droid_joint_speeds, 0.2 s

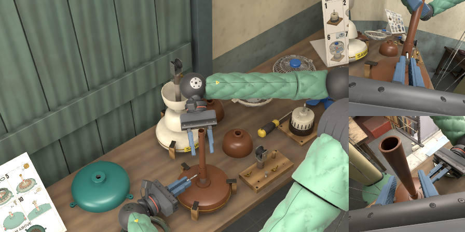R joints 49 -8 -70 76 -82 94 -80, 503 399 232, -77 28 -58, 34 94 0, 46. L joints -22 49 5 96 -39 78 -105, 493 468 126, 18 -98 0, -98 -18 0, 9. Torso joints 856. Camera -432 891 1440, 65 -28 -70, -45 -89 -6

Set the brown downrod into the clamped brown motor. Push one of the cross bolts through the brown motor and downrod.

[0.15, 0.06, 0.08, -0.02, 0.06, 0.09, 0.04, 0.62, 0.00, 0.00, 0.00, 0.00, 0.00, 0.00, 0.00, 1.00, 0.000]
